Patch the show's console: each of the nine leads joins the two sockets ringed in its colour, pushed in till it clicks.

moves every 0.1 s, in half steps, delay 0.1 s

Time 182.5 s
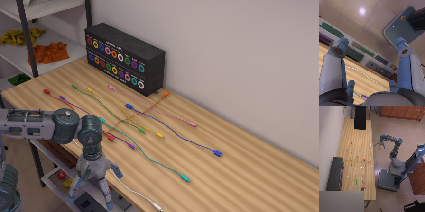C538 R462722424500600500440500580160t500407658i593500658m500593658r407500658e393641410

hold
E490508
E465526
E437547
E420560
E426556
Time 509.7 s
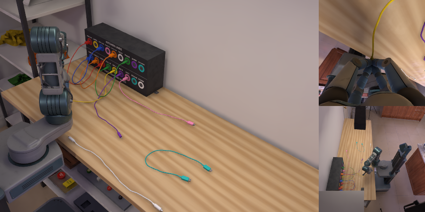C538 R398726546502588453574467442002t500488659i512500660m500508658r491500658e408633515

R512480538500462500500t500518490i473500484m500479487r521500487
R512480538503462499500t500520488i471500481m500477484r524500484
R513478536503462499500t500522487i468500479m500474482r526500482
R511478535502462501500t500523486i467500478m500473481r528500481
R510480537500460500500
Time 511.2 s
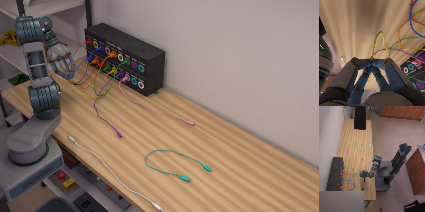C538 R404712582541589479588468535001t500488659i512500660m500508657r491500658e386636537

R493488557501462498500e470504514
R491490558501462498500t500520488i470500481m500476484r524500484e475504510
R491488558501462498500t500522487i468500479m500474483r526500482e482504510
R493488557501462498500t500523486i467500478m500473481r527500481
R492488559501462498500t500520488i470500481m500476484r524500484
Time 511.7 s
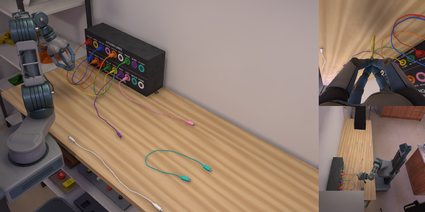C538 R403709598547588494570467563002t500488659i512500660m500508658r491500658e378638542

R492488559501462498500t500522486i468500479m500474482r526500482
R492490559501462498500t500520488i470500481m500476484r524500484
R497492559501462498500t500522487i468500479m500474482r526500482
R500492561502462501500t500523486i467500478m500473481r527500481
R503494565502462501500
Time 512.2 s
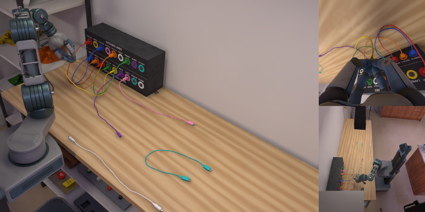C538 R401706612547588509546467582002t500488659i512500660m500508658r491500658e377639545

R506498567503462499500
R509502569503462499500
R514504569502462501500
R518506574500462500500
R523508577502462501500
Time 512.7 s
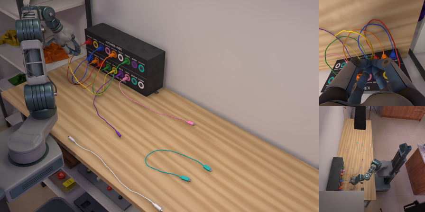C538 R403706631541588525515466593002t500488659i512500660m500508657r491500658e381641549

R526508579502464501500
R533506576502470501500
R535506566502480501500
R535504554502490501500
R528500538502496501500
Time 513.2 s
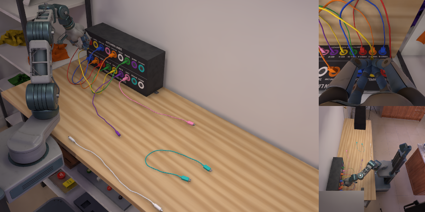C538 R412708652532588536488466593002t500488659i512500660m500508657r491500658e387647559

R519500526t500520488i470500481m500476484r524500484
R511500513t500515492i478500488m500484491r517500491
Rt500513494i481500490m500487493r513500493
Rt500513493r514500492
Rm500486492
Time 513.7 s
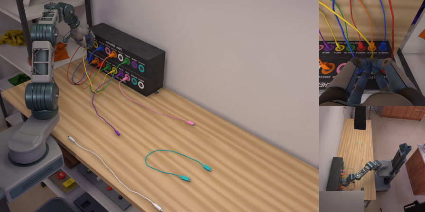C538 R415709657532588536487466593002t500488660i512500660m500509658r490500658e389652564

hold
hold
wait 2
R502498501
R504496505
R507496507
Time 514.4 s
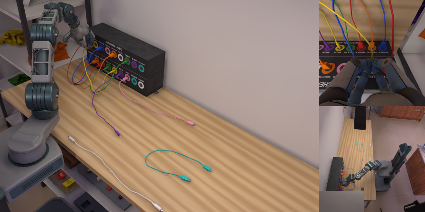C538 R416708657532587537487466593002t500488660i512500660m500509658r490500658e389652564

R508496510
R510498511
R508498510
R506500509
R508498510500502500500
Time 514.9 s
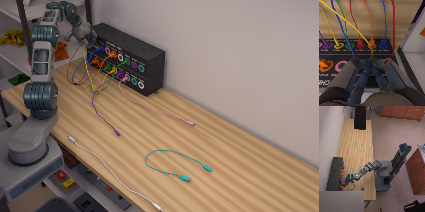C538 R418708660532588536487466593003t500488660i513500660m500509658r490500658e389655567

R508500510t500514492i479500488m500485491r516500491
Rt500516491i476500486m500482489r518500489
Rt500518490i474500484m500480487r521500487
R506500501t500520489i471500482m500477485r523500485
Rt500521488i469500480m500475483r525500483
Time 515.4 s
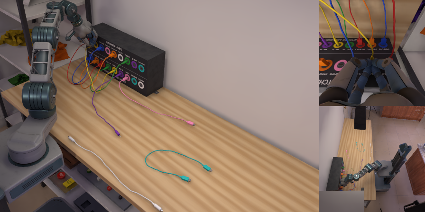C538 R418708661532588536488466593002t500488659i513500660m500509658r491500658e388658570

Rt500523486i466500477m500473481r528500481
R505500503504500498500
R504500505505500496500
R507500504505500496500
R507500507506500494500
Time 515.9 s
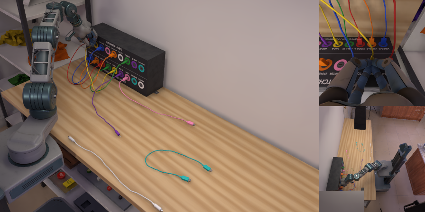C538 R418708661533587537487465593002t500488659i513500660m500508657r491500658e388657569

hold
hold
hold
R507500504i467500478m500474482r527500482
R507498504t500515491i477500485m500483488r517500488
Rt500499496i497500493m500502496r499500496
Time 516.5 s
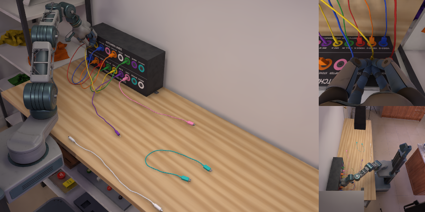C538 R418708661534586539486464592002t500488659i513500660m500508657r491500658e388656568

R505498503t500489498i511500497m500515500r486500499
R503498502t500487499i513500498m500516501r485500500
R500498500
R502496501t500496501i506500501m500509502r491500502
Rm500508502r492500502
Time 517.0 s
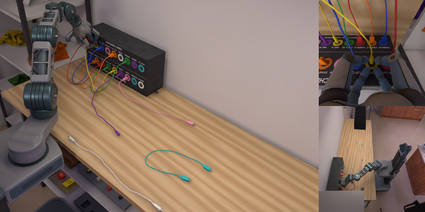C538 R419707661535585539486463592026t500475657i524500657m500520656r480500656e388655568

R504498500505500496500m500509502r492500503
R503500499510500492500r491500503
R503502499517500487500m500509503r491500503
R501504498522500483500m500509503
R500506496526500481500r492500503
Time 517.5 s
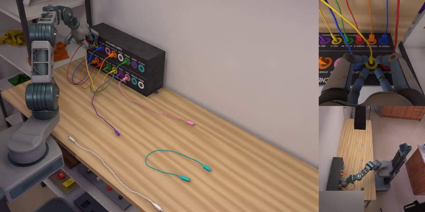C538 R418707661539581544484458590030t500474658i526500658m500523656r477500656e388651563

R499508494528500477500r492500503
R499508494528500477500
R499508495524500480500m500505502r495500502
R500506496517500484500
R499504497511500490500m500501501r498500501
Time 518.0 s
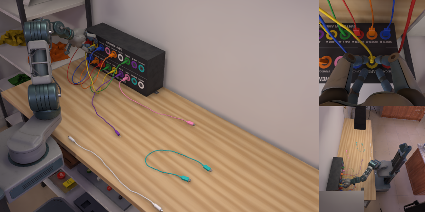C538 R418709660554557562473442577037t500474658i526500658m500530659r470500659e386646556

Rm500499501r499500500
Rm500496499r503500499
R498500499500500500500m500495498r505500498
hold
hold
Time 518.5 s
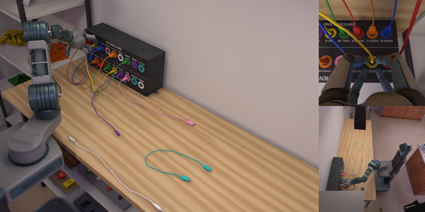C538 R418709660556553564471440575033t500474658i526500658m500527658r473500658e384647556

hold
R501502498
Rt500506500i494500500m500495500r505500500
hold
R498500499t500506499i494500500m500495500r505500500
Rt500506500i494500500m500495500r505500500
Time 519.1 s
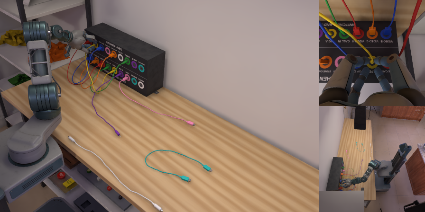C538 R418709660555553564471440575023t500479658i521500658m500522658r478500658e384647556

Rt500501500i499500500m500495500r505500500
R500500500i500500499m500495500r505500500
Rt500500499m500495500r505500500
Rm500495500r505500500
Rm500495500r505500500
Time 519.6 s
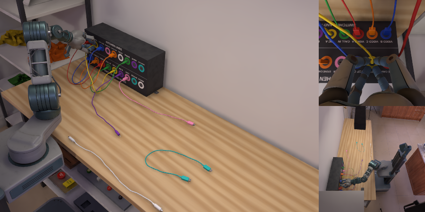C538 R418710659556553564471440575015t500480658i521500658m500515658r485500658e384647556

Rm500495500r506500500
Rm500495500r506500500
Rm500494500r506500500
Rt500506497i492500496m500492495r508500495
Rt500515493i479500489m500479486r521500486
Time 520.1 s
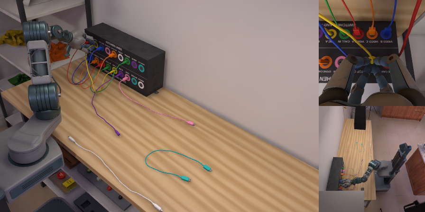C538 R418710659556553564471440575011t500481658i521500658m500511659r490500660e384647556

Rt500522487i468500480m500468475r532500475
Rt500522487i467500479m500467474r533500474
Rt500520488
hold
hold
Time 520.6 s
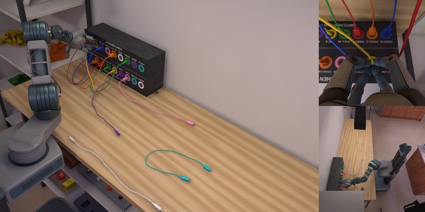C538 R418710659556554564471440575004t500485656i518500657m500509657r492500657e384647556

R500500500
hold
hold
R500500500
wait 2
R500500500
Rt500518489i467501478
hold
R501500503
R504502505504500498500
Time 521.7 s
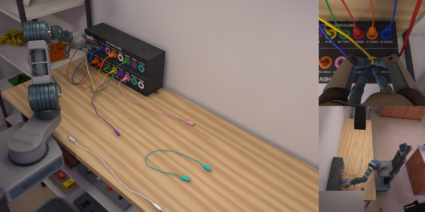C538 R418710659556553564471440575004t500485655i518500657m500509657r492500657e384647556

R506502506
R508502510505500496500
R512500512505500496500t500517490i467501477
R515500514505500496500i467501477
R517502518508500495500i467501477
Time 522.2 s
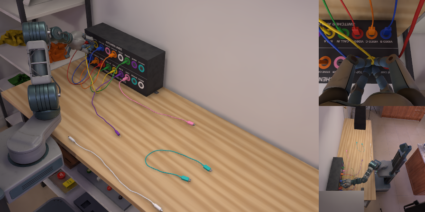C538 R418710660557551565470439574004t500485655i519500657m500509657r492500657e384647557

R519502519508502495500t500519489i468500479
R522500521508502495500
R525500525508500495500
R527502526508500495500
hold
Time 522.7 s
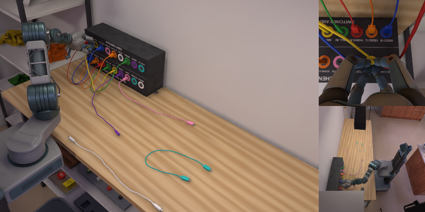C538 R419710661558546567468437571003t500486654i518500656m500509657r492500657e383649558

hold
R518506516
R517506515t500511494i480500489m500479486r521500486
R514506511t500502499i496500498m500496498r504500498
R510506506t500498500i502500500m500502500r498500500
R508506502t500496501i503500500m500503500r497500500
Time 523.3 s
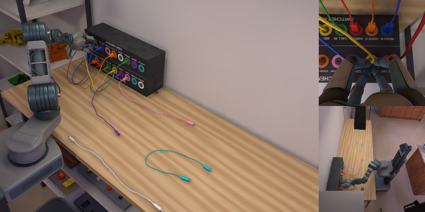C538 R419710662558545567467437571004t500486654i519500656m500510657r491500657e383649559

R504508500t500491501i507500500m500510499r490500499
R503506499t500487503i510500501m500514500r486500500
R500504500t500485503i510500501m500514500r486500500
Rt500494502i502500501m500513501r487500501
Rt500502501i497500500m500510501r489500501
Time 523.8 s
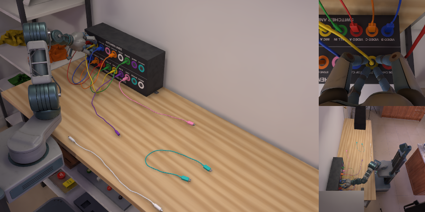C538 R419710662559544568467437570029t500472656i529500657m500520656r480500656e383649559

R506500501i496500500m500508501r491500501
Rm500507502r492500502
R506498499
R501494494m500506503
R494490487499500502500m500505503r495500503
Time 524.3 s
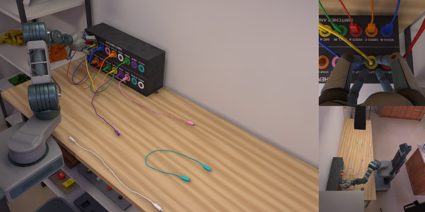C538 R418710661559544568467437570034t500474657i526500657m500527656r473500656e383649558

R485488479494500506500m500503502
R477486469487502511500m500497500r503500500
R471482459480502518500m500495499r505500499
R475482445479504520500m500495499r505500499
R488482424481506516500
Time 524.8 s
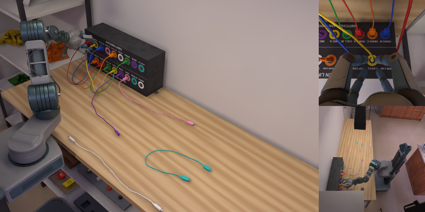C538 R414707655555554563472440575036t500474657i526500657m500529658r471500658e383644552

R498482407485510512500t500499500
R509482398490514508500
R515482394494516506500
R518484394495518504500
R519484392495518504500i501500500m500501500r499500500e529484433
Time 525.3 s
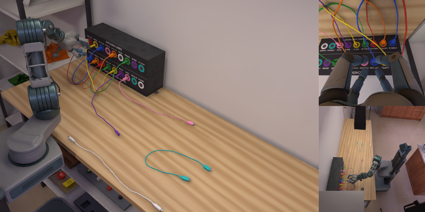C538 R413703631554566552485446583034t500473657i526500657m500527658r473500658e387635535

R525486394495518504500
R539488397496520502500
R554494404496522502500
R567502414496524502500
R581508425497524501500
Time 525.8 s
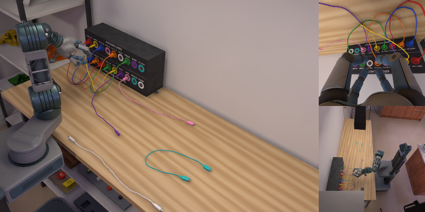C538 R421699603560569541501448586035t500473657i527500657m500527658r473500658e396632517

R590510433497524501500
R591510439499522502500
R593510440499522502500
R591512439497522501500
R590512440497522501500
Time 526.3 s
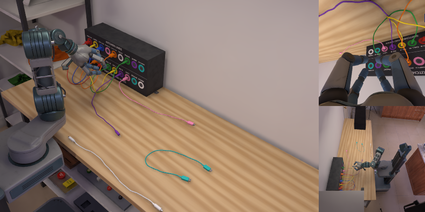C538 R444702584566570528519449584035t500473657i527500657m500527658r473500658e404633506

R589512442500522500500
R592512441500522500500
R590510440500522500500
R590510440500522500500
R590510440500522500500
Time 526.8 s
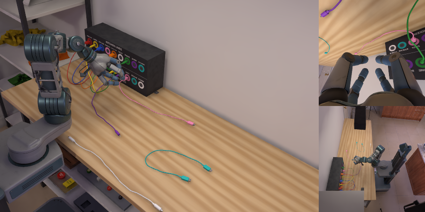C538 R468705568569571513536450579035t500473657i527500657m500527658r472500658e409633500

R590512440499522502500
R590512440501522503500
R593512444502522501500
R596514451500522500500
R598520462500522500500
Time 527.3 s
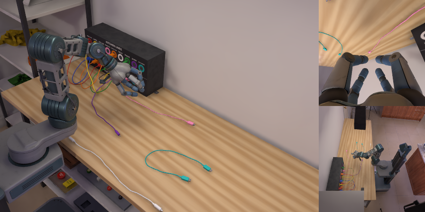C538 R493709551569572499552451570035t500473657i527500657m500527658r472500658e414632501

R601526480500524500500
R605530494500524500500
R605532508500524500500
R604534514502524501500
R602536518502524501500
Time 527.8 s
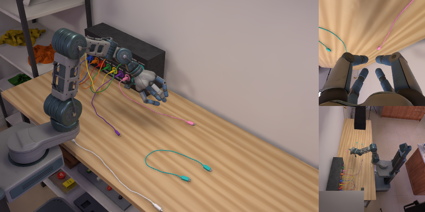C538 R520716545566573483567452557035t500473657i527500657m500527658r472500658e431636517

R603536519500522500500
R602536520501522498500
R595538518501520498500
R576540514501516498500
R556538508501510498500
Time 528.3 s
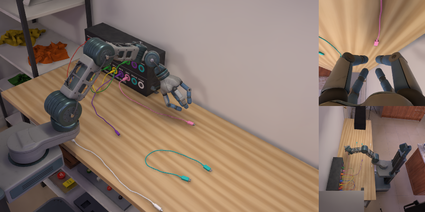C538 R545724548561574471578453542035t500473657i527500657m500527658r472500658e454655535

R530530504
R511522502
R502510501
hold
R501500503500500500500
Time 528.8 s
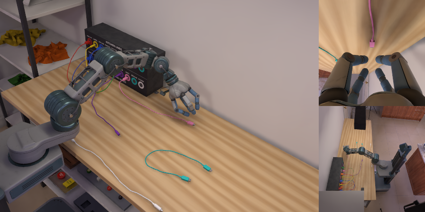C538 R555733548559574467580452537035t500473657i527500657m500527658r472500658e461665539

hold
hold
hold
R499508502498500496500
R499518502495502490500
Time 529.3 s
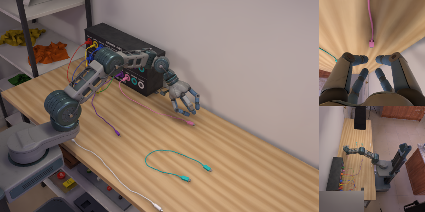C538 R555733548559574467580452536035t500473657i527500657m500527658r472500658e461666539

R499530502491504485500
R500540500490504482500
R500550500492504483500
R499552502495502490500
R499540502
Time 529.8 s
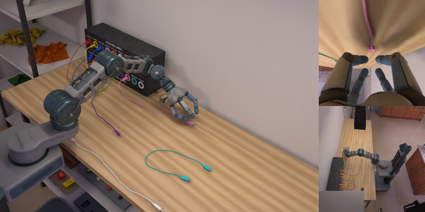C538 R555741548566563460575445538035t500473657i527500657m500527658r472500658e460672544

R500524500
R499512497
hold
R500502500500500500500
Ri501500501
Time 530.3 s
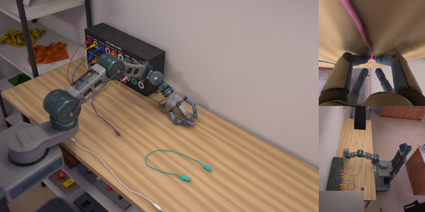C538 R555747549567562460574444538035t500474657i527500657m500527658r472500658e461676546

Rt500499501
hold
Rt500498501
Ri502500501
R500504500t500505501i495500501m500493500r507500500
Rt500512500i489500500m500487500r513500500
R501506498t500509500i491500500m500490500r510500500
Rt500502497i496500497m500497497r502500497
Rt500503496i495500496m500499497r500500497
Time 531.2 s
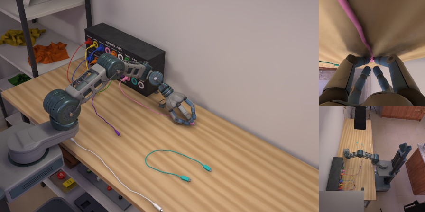C538 R555747549568562460574444538020t500479660i522500659m500517658r483500658e461676546

Rm500500497
R501504498t500503498
hold
R501504498
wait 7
R501496498
R501486498
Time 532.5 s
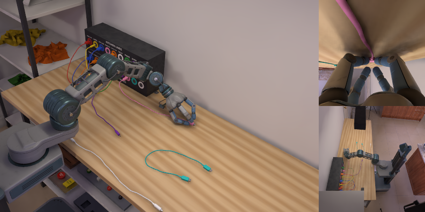C538 R555748549568562460574444538020t500478657i522500657m500517654r482500655e461676546

R501468498t500502499i496500498m500501501r499500500
R498452499t500501500i497500499m500503502r498500501
R488438500500494500500m500503501
R478430498500486500500
R463434496500474500500t500503499
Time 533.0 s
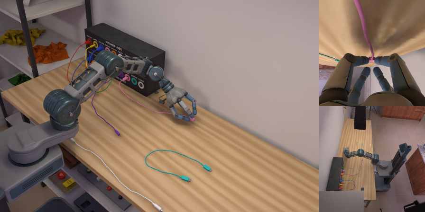C538 R555739549568562461573444540023t500477657i523500657m500519656r481500656e459670544

R452446494500466500500
R446458493500462500500e454412422
R444466492499462502500
R445470490499462502500i496500498m500499500
R446472493499462502500i495500497m500498499r501500499
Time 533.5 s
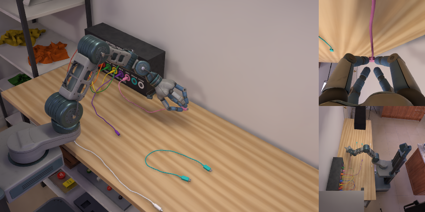C538 R543724548577561483558444560024t500477657i523500657m500520656r481500656e447646527

R446470493499462502500t500505498i493500497m500496499r503500499
R447470491501462503500m500497499
R446470493502462501500i495499498
R448470494500462500500
R449470495499462502500
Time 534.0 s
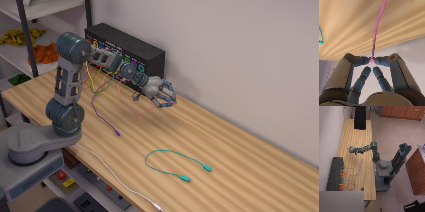C538 R528716547578561511533444576020t500477657i522500657m500517655r483500655e433634505

R452470499499462502500
R456470503499462502500
R460470508499460502500
R466468514499460502500
R471468520499462502500
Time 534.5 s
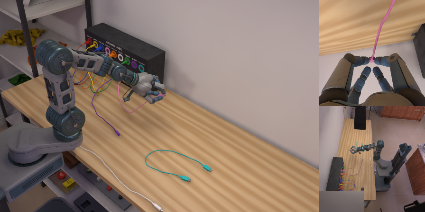C538 R515708548570561537505444583020t500478657i522500657m500517655r483500655e423632483

R478468529500462500500
R482468533500460500500
R486470538501460503500
R488470542501460503500
R492470544500460500500
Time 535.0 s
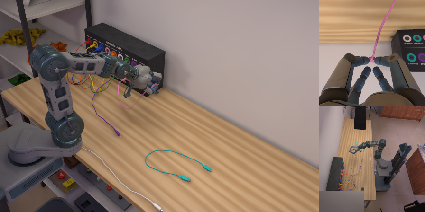C538 R508700557553562559476445580020t500478657i522500657m500517655r483500655e423632475

R492468544500460500500t500503499i495499499m500501501r499500501
R492468544502462501500t500504499i495499498r499500500
R492470544502462501500i494499498m500499500
R491470546500462500500t500504498i494499497r500500499
R491468546500462500500i494499497m500499499
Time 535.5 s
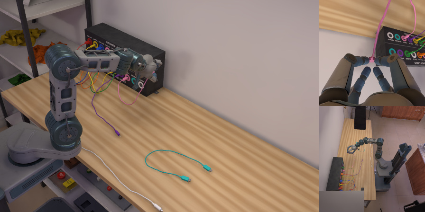C538 R505691569528562573450444566021t500478657i522500657m500517655r483500655e434633478

R491470549502462501500
R490472555502462501500
R488478565502462501500
R488486577500466500500i495499498
R491502576501480498500
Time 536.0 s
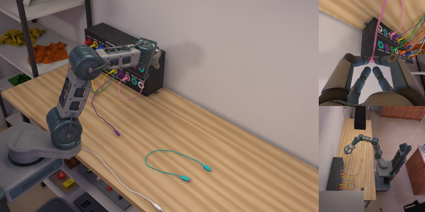C538 R502684583501562578430444545019t500478657i522500657m500516654r483500654e451639489

R491516572503492499500t500503499i496499499m500501501r499500501
R492520559i496499499m500502501
R496522545i497499499r498500501
R500522526500500500500i496499498
R498520511i496499498
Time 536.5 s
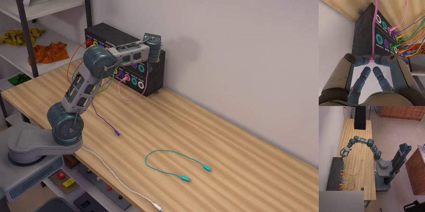C538 R500687600494562578426444538021t500478657i523500657m500517655r482500655e458645502

R500516500504500500500i495499498
R501510498
R503506499494502499500
R501508503485502498500
R500508500496500500500
